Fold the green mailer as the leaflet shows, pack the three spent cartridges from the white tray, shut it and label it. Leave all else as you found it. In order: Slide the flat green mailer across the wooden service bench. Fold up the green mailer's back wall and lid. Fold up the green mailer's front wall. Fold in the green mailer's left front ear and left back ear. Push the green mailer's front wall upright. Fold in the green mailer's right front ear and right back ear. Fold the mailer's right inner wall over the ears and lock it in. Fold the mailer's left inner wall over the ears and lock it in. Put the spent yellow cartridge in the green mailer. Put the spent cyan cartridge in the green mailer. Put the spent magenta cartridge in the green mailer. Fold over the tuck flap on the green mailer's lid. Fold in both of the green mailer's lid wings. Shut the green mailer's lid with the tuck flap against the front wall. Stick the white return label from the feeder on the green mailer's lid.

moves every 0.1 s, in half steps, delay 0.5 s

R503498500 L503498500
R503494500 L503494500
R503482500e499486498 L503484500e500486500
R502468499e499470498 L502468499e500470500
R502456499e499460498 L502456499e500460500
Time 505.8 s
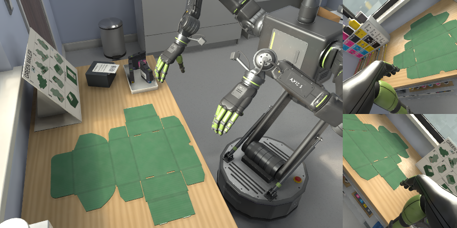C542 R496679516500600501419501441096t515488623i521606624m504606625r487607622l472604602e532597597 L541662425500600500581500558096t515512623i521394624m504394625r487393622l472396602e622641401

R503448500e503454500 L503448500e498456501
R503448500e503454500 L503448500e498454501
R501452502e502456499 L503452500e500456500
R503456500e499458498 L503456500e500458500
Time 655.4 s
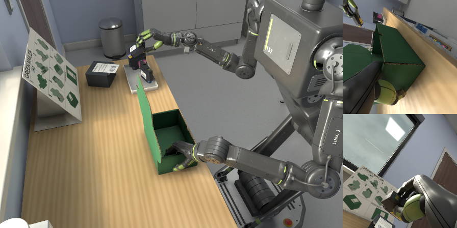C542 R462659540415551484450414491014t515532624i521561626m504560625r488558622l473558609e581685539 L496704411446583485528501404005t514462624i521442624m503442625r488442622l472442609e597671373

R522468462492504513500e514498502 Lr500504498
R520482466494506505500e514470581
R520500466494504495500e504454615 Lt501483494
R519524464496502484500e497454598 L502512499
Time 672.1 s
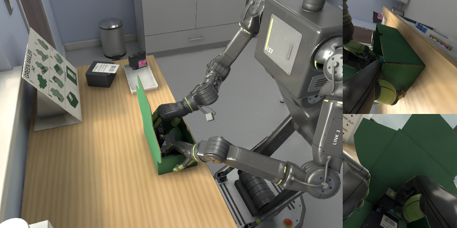C542 R484688436455588486416452474014t515532624i521561625m504561626r487560622l472560609e546678522 L496704411446583485528501404005t514462624i521442624m505442625r487442622l472442609e597672373

R512512503501500494500t500487500m500514500r500515500
R511514505501500494500l500509499
R511516505501500494500
R511518505l500501500
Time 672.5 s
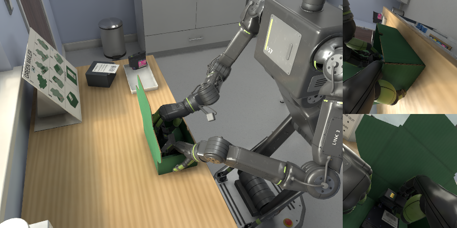C542 R486690438458590487414456474025t515526624i521567625m504566625r487566622l473566610e547679522 L496704411446583485528501404005t514462624i521442624m505442625r487442622l472442609e597672373

R508516504503500493500
R507512503503500490500
R506508501503500488500
R507506503503500488500
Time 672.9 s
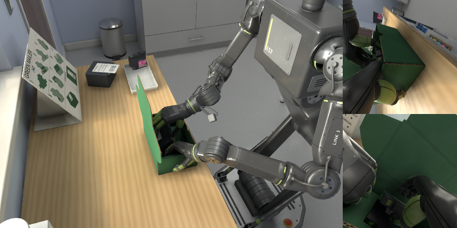C542 R488693438461591488412460474051t515514624i521580625m504580626r487580622l473582609e548679522 L496704411446583485528501404005t514462624i521442624m505442625r487442622l472442609e597672373

R510502503502500489500
R514502505503500488500m500499500
R517500507505500486500
R519500506506500484500 Lm500505497
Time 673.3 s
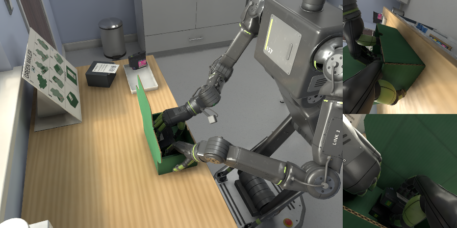C542 R490697439467594490410465474052t515513624i521580625m504580626r487580622l473582609e549680522 L496704411446583485528501404005t514462624i521442624m505442625r487442622l472442609e597672373

R515500504503500488500t501505500i500498500m500498500r500496500l500496500
Rt501510500i500495500m500498500r501500500l500500499 Lt502483494
Rt500501500i499500500m500499500r500501500l500501500 Lm500505498
Rt500497500i500502500r500502500
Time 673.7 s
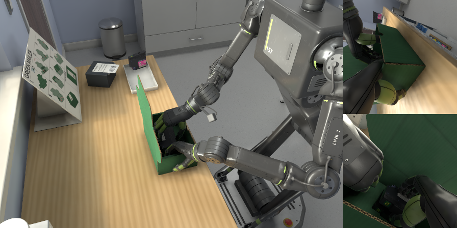C542 R493698440475597492407474473054t515512624i521580625m504583626r487580622l473582609e549680521 L496704411446583485528501404005t514462624i521442624m505442625r487442622l472442609e597672373

hold
hold
R500500503
hold
